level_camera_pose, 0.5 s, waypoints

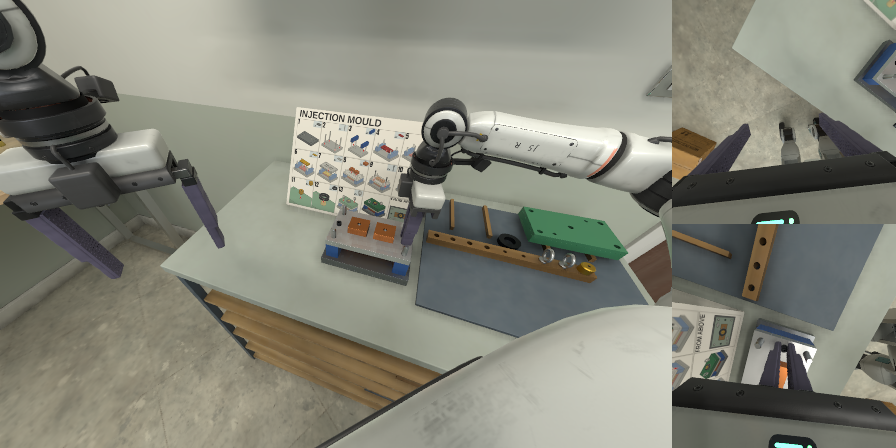R 167 392 355, -1 100 -1, -16 -1 -99, 11. L -250 265 209, 0 100 0, 92 0 40, 128. Base. Camera 488, 0 70 71, 100 0 0
R542598339499600499484499401011 L437566302500600500592500540128 B500500500

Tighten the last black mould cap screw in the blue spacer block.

R542598339500600499489499401023
